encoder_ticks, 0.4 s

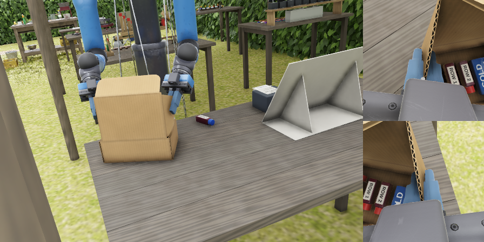R joints -15 -5 109 4 -55 -7, 553 -79 164, 71 25 -66, 34 -94 2, 7. L joints 3 -5 110 21 -60 -28, 557 175 164, 71 -27 -66, -37 -93 -2, 7. Torso joints 768. Base. Camera 1539 328 536, -91 -11 -39, -8 99 -11
1882,1996,3287,2096,1417,1971,7,2085,1988,3297,2283,1369,1724,7,768,0,0,2048

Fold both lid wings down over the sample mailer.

1700,1990,3240,1666,1427,2531,0,1901,1927,3301,1862,1523,2282,0,768,0,0,2048
